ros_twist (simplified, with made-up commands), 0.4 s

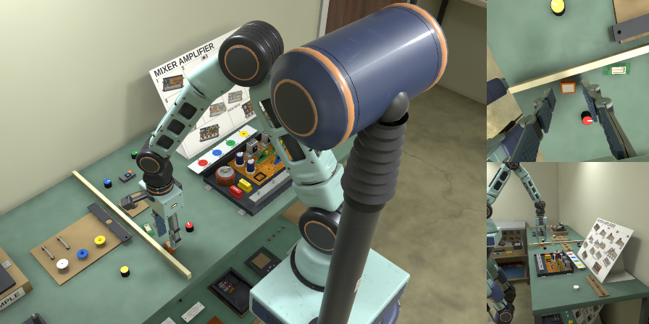R 409 140 913, 0 0 -100, 100 -3 0, 46. Base. Camera -273 573 1904, 51 -53 -68, -72 -70 1

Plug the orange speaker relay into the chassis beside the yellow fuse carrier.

twist: {linear: {x: -0.001, y: -0.004, z: -0.069}, angular: {x: 0.00, y: 0.00, z: 0.00}}
gripper: {position: 0.046}
cmd_vel: {linear: {x: 0.000, y: 0.000}, angular: {z: 0.000}}
